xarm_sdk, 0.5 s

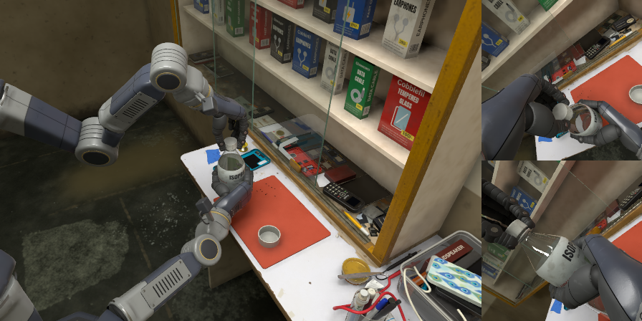R 578 38 101, 22 97 7, 97 -23 8, 33, tips 17 25 122, 21 75 124, 4 69 123, -12 71 121, -27 79 108. L 570 8 198, 0 -1 -100, -100 -4 0, 21, tips 10 -32 126, 23 -67 127, 3 -68 125, -13 -74 122, -28 -76 109. Camera 263 -586 699, 38 67 -63, 87 -49 0
right.set_servo_cartesian([577.8, 37.6, 101.1, 48.9, -84.0, -151.9])
right.set_gripper_position(289)
right.move_thumb(16.7, 24.5, 122.4)
right.move_index(20.8, 75.2, 124.4)
right.move_middle(4.4, 69.1, 122.6)
right.move_ring(-12.2, 71.1, 120.6)
right.move_little(-27.3, 78.8, 108.1)
left.set_servo_cartesian([569.7, 7.7, 197.8, -180.0, -0.6, -87.6])
left.set_gripper_position(182)
left.move_thumb(10.1, -31.9, 125.8)
left.move_index(23.2, -67.1, 127.5)
left.move_middle(2.6, -67.7, 125.1)
left.move_ring(-12.6, -74.1, 121.9)
left.move_little(-27.9, -76.3, 109.3)

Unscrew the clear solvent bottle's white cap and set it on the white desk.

right.set_servo_cartesian([577.5, 36.3, 98.5, 48.2, -84.0, -151.6])
right.set_gripper_position(158)
right.move_thumb(15.9, 60.7, 109.4)
right.move_index(20.8, 54.4, 120.7)
right.move_middle(5.2, 59.8, 118.3)
right.move_ring(-12.0, 68.5, 120.0)
right.move_little(-26.2, 74.6, 108.5)
left.set_servo_cartesian([565.7, 11.5, 197.2, -180.0, -0.1, -68.5])
left.set_gripper_position(35)
left.move_thumb(16.2, -73.5, 107.2)
left.move_index(21.1, -50.9, 123.0)
left.move_middle(4.4, -46.3, 115.2)
left.move_ring(-12.5, -74.8, 121.9)
left.move_little(-27.8, -76.2, 109.3)
